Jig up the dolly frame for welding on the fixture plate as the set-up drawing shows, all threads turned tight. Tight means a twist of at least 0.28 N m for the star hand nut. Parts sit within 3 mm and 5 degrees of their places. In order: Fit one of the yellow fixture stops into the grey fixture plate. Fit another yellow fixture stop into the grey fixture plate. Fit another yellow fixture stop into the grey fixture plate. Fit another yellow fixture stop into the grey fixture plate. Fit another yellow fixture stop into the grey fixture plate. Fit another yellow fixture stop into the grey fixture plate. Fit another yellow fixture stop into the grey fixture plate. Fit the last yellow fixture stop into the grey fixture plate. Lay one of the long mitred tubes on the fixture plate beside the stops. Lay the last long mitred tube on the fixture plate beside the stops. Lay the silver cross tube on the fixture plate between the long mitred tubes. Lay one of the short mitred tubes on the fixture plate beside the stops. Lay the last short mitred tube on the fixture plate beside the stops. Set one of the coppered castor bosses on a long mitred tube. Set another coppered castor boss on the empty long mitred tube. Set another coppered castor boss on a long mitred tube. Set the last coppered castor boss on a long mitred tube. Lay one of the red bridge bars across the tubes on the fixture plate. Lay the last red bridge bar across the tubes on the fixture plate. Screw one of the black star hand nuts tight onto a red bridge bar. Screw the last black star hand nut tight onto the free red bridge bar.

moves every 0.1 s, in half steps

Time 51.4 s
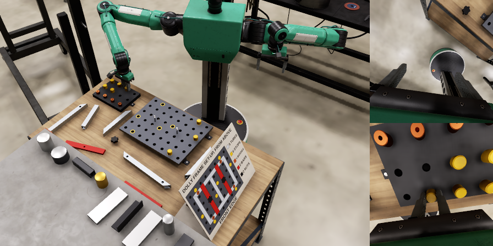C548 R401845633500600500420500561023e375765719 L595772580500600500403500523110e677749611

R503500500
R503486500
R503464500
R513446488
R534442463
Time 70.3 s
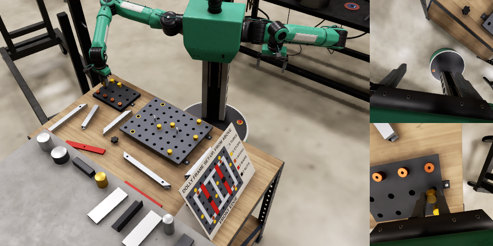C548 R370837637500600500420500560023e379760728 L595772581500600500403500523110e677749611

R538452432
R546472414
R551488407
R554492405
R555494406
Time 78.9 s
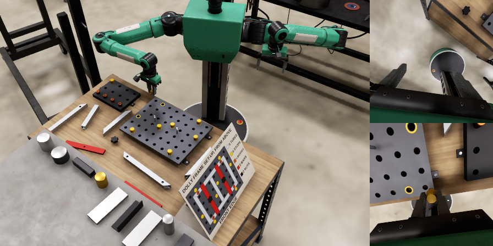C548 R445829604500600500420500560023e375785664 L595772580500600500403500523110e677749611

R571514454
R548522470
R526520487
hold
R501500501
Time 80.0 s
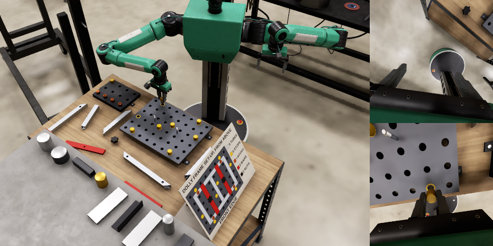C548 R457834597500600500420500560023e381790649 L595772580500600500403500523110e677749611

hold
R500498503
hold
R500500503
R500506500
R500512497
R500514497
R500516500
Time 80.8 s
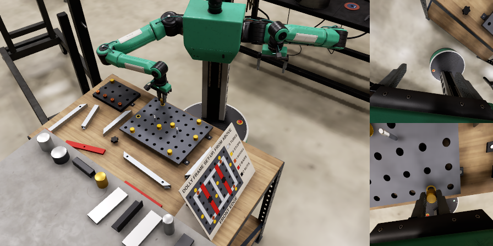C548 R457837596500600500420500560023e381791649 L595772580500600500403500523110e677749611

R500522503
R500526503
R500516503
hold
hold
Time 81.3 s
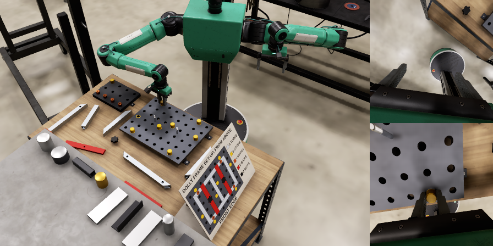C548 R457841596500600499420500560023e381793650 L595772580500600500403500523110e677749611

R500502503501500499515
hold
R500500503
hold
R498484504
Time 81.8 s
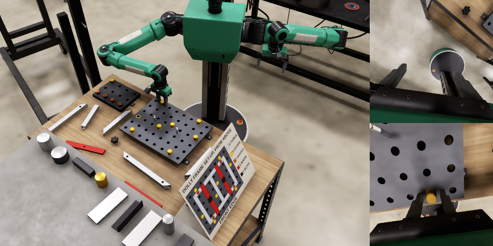C548 R457841596500600500420500560038e381793650 L595772580500600500403500523110e677749611

R496462504
R478454517
R450458537
R427472553500500500504
R418486559
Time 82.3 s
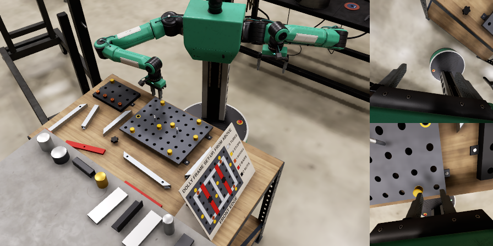C548 R447832603500600500420500560042e376787662 L595773580500600500403500523110e677749611

R414494563
R415498561
R412500561
R414500563
R412500564
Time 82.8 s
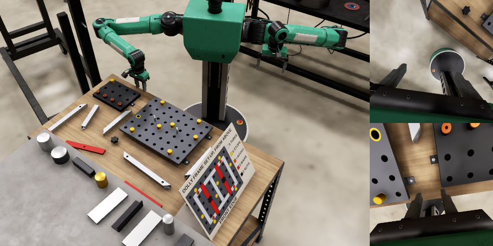C548 R424831619500600500420500560042e371775696 L595772580500600500403500523110e677749611

R412500564
R414500563
R412502561e528456602
R414504560e533462586
R412506561e536460581
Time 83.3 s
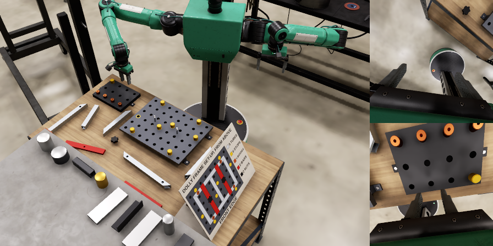C548 R399832636500600500420501560042e378762726 L595772580500600500403500523110e677749611

R414510563e535464568
R415512561e533472557
R427524553
R446538539
R468544524
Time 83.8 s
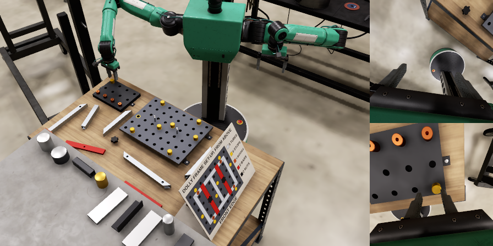C548 R379838651500600500420500560042e385754739 L595772581500600500403500523110e677749611

R488542511
R500530503
R501514501
hold
hold
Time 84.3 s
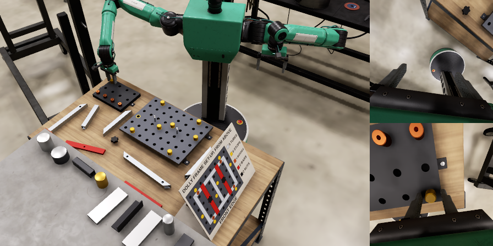C548 R377845652500600500420500560042e385754738 L595772580500600500403500523110e677749611

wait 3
R503498500
R504498499
R503498500
hold
hold
R501498501500500500460
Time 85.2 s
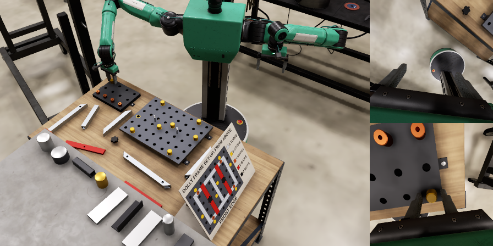C548 R377845652500600500420500560042e385754738 L595772580500600500403500523110e677749611

R501498501500500500460
R501498501500500500466
hold
R501486501
R501462501
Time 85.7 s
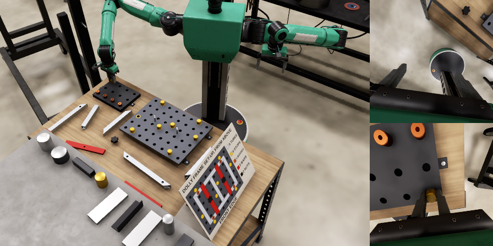C548 R377844652500600500420500560023e385754738 L595772580500600500403500523110e677749611

R512448484
R532450452
R547462424
R553476410
R556486408
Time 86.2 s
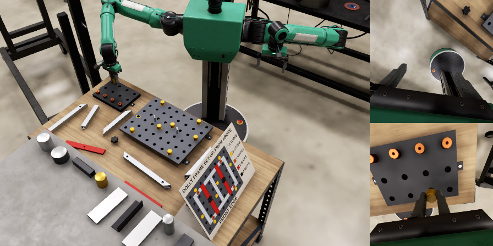C548 R386834637500600500420500560023e379760728 L595772580500600500403500523110e677749611

R558490409
R559492408
R559494408
R561496406
R559496405499500501500e490544379
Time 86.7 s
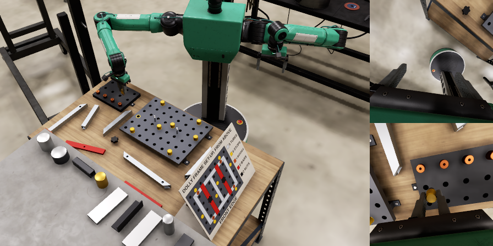C548 R402832612500600500420500560023e371774699 L595772580500600500403500523110e677749611

R558496409e498538385
R558494409
R553498416
R546498426
R543498434
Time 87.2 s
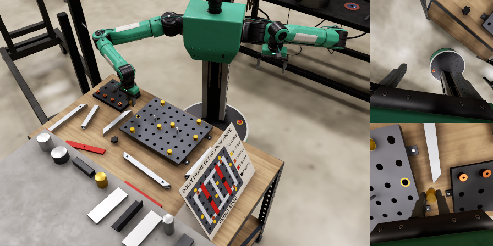C548 R416832588500600501420500560023e373783670 L595772580500600500403500523110e677749611

R541498438
R535504446
R527510459
R518510472
hold
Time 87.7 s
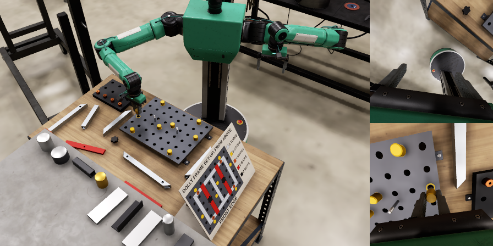C548 R424834574500600500420500560023e378787654 L595773580500600500403500523110e677749611

R500500500
R500498503
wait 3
R500498503
hold
hold
R500498503
hold
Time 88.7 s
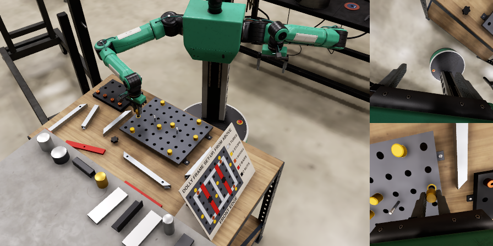C548 R424835574500600500420500560023e378788654 L595772580500600500403500523110e677749611

R500498503
R498504504
R498510504
R500514503
R499516501
R500520503
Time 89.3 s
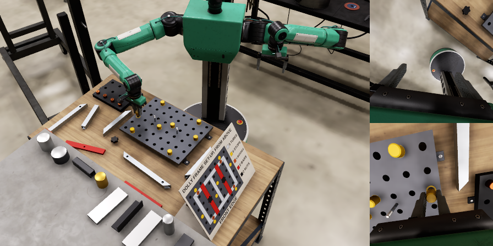C548 R424838574500600500420500560023e378788655 L595772580500600500403500523110e677749611

R501524504
R501514504
hold
hold
R501500504500500500515
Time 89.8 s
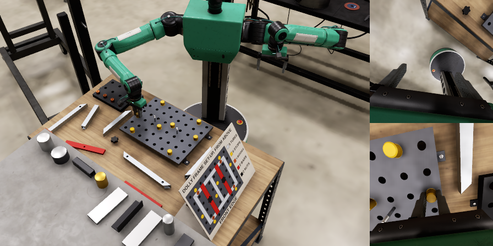C548 R424841574500600500420500560023e378790655 L595772580500600500403500523110e677749611

hold
hold
hold
R500486500
R499466501
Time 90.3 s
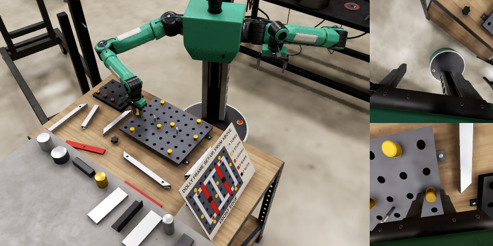C548 R424840574500600500420500560038e378789655 L595772580500600500403500523110e677749611

R488444505
R470430511
R444434519
R422456525500502500500
R410476529
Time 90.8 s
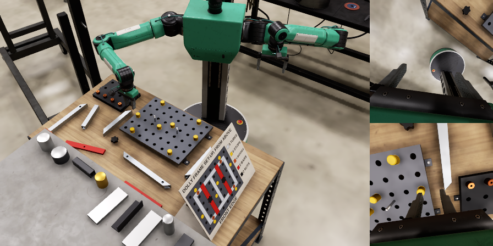C548 R413826578500600500421500561038e375783662 L595772580500600500403500523110e677749611

R410490526
R423498522500502500500
R444500519
R465498513
R484498506
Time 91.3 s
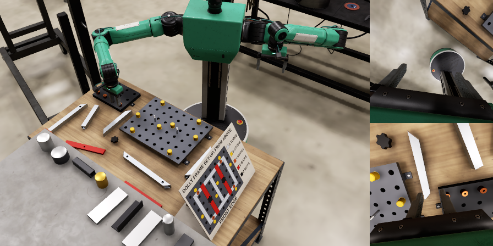C548 R395825583501600500421501562038e372781673 L595772580500600500403500523110e677749611

R497498503
hold
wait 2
B501500501
B509496505
B522489512
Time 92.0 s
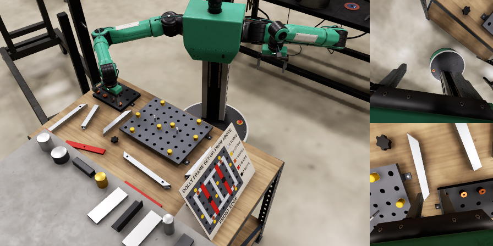C548 R394824582500600499421500561038e372781671 L596772580500600500402500522110e677749611

B534483518
B538482519
B532485516
B518492509
hold
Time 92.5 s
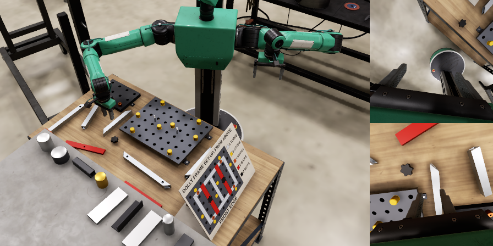C548 R389826558501600500418500557038e362781648 L589773567501600501401500517110e670749605

hold
hold
hold
hold
hold
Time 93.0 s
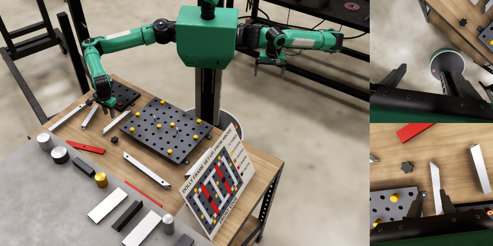C548 R390825559500600500418500557038e363781648 L591773569500600500401500517110e670749605

hold
hold
hold
R479500512
R453500525500502500510
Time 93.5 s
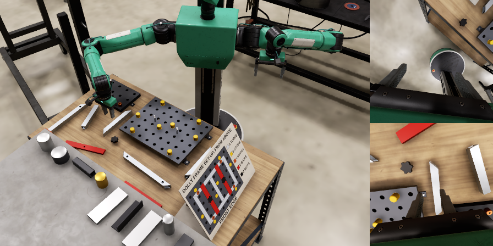C548 R389825560500600500418500557038e362780649 L591772569500600500401500517110e670749605

R426498539
R410498547
R402498551500502500500
R402498551
R404500550500502500500
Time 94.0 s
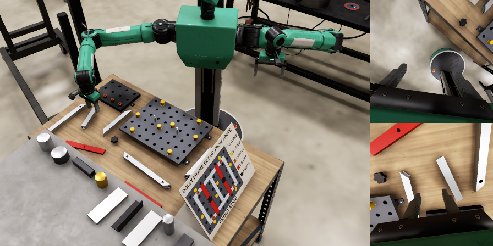C548 R365825572501600500419501558048e360776665 L591772569500600500401500517110e670749605

R402502551501502502500
R402506554501502502500
R405512551
R410526547500502500500
R420538541
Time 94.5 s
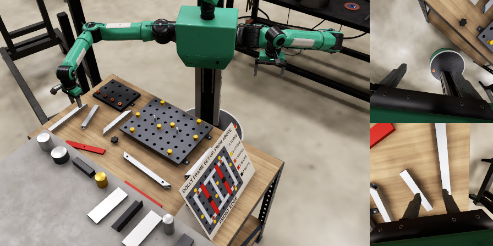C548 R339828586501600500420501559048e360773677 L591772569500600500401500517110e670749605

R446544528501502502500
R474540516
R492524506
R500506503498500501500
hold
